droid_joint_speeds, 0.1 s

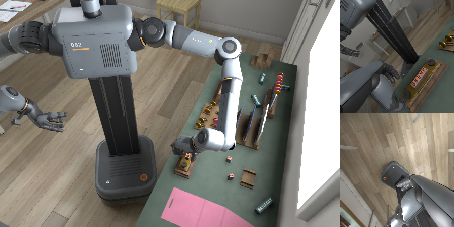R joints -35 65 13 134 -87 87 -64, 250 -181 215, -9 91 -39, -20 -40 -89, 96, tips 17 -13 122, 29 106 123, 6 107 125, -18 107 121. L joints 45 80 -73 89 -61 77 50, 412 305 112, 6 1 -100, 73 68 5, 54, tips 17 -12 123, 27 -83 124, 6 -82 124, -13 -40 66. Torso joints 720. Base. Camera 975 137 1009, -66 12 -74, 15 99 2

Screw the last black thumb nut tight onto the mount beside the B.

[0.03, 0.01, -0.02, -0.01, 0.00, 0.00, 0.01, 0.00, 0.000, 0.000, 0.000, 0.000, 0.000, 0.000, 0.000, 0.000, 0.000, 0.000, 0.000, 0.000, -0.07, 0.68, 0.19, 0.88, -0.15, -0.51, 0.18, 0.41, 0.000, 0.000, 0.000, 0.000, 0.000, 0.000, 0.000, 0.000, 0.000, 0.000, 0.000, 0.000, 0.000, 0.000, 0.000, 0.00]
